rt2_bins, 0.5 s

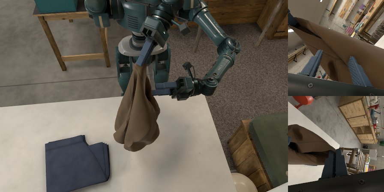R 569 -71 616, 63 -52 -58, 44 -38 81, 3. L 565 -17 464, 8 -99 14, -29 -16 -94, 57. Base. Camera 1025 -118 1086, -57 7 -82, 12 99 0

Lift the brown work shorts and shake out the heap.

0 128 128 128 128 128 128 250 129 112 131 126 113 129 122 128 128 128
